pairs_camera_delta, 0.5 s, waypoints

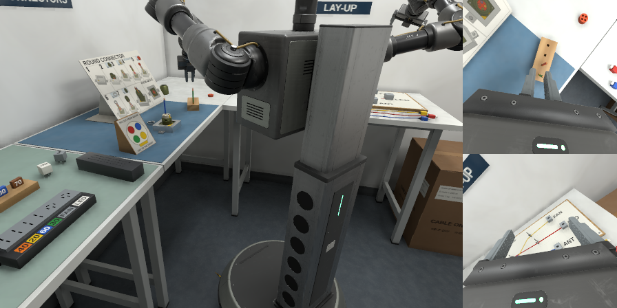R 813 -599 1283, 31 6 95, 82 49 -29, 110. L -205 -370 1348, -12 57 82, 98 -8 20, 18. Base. Camera 1292, 1 -89 -45

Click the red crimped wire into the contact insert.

R: position x=+0 y=+0 z=-1 | L: position x=+6 y=+4 z=+37 rotation rx=+1.1 ry=+5.3 rz=+2.6 grip=+3 | base forward=+0 left=+0 turn_left=+0.0
